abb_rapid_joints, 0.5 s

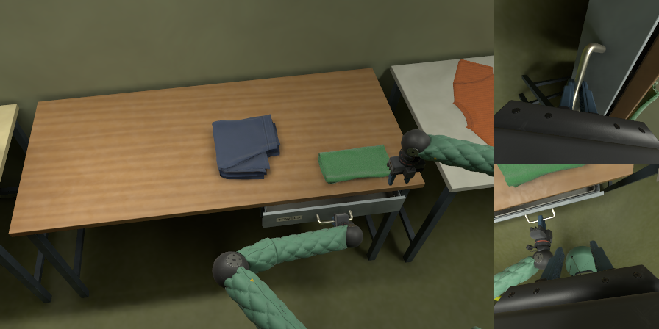R joints 124 32 -111 97 -62 85 -122, 774 -88 361, 0 0 -100, 0 -100 0, 50. L joints 92 37 -109 114 -145 70 4, 817 87 42, 71 0 -70, 70 0 71, 12. Torso joints 459. Base. Camera -48 547 1656, 60 -7 -80, -13 -99 -2
T_ROB_R: MoveAbsJ [124.4,31.7,-111.0,96.7,-62.0,85.3,-121.6], vmax, fine, tool0;
T_ROB_R: g_MoveTo 49.6;
T_ROB_L: MoveAbsJ [92.1,37.5,-108.9,114.5,-144.7,69.8,4.2], vmax, fine, tool0;
T_ROB_L: g_MoveTo 11.8;
Set_torso [459.1];
Set_base [0.0,0.0,0.0];

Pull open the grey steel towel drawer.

T_ROB_L: MoveAbsJ [91.2,39.2,-108.7,121.7,-146.6,74.7,7.2], vmax, fine, tool0;
T_ROB_L: g_MoveTo 0.3;
